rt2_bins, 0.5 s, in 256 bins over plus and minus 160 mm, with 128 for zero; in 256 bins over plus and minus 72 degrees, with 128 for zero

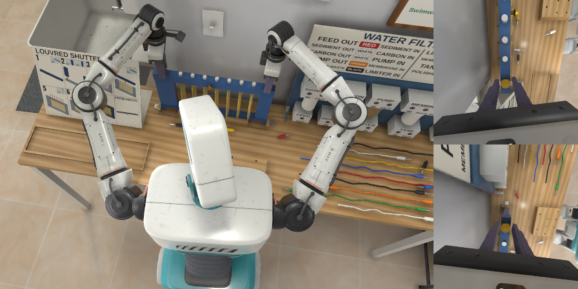R 525 -175 1055, 1 0 -100, -99 17 -1, 36. L 563 210 1054, 0 1 -100, -100 -4 0, 36. Base. Camera -210 -33 2106, 42 2 -91, 6 -100 0

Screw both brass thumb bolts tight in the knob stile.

0 128 128 128 127 128 232 183 128 128 128 127 128 223 183 128 128 128
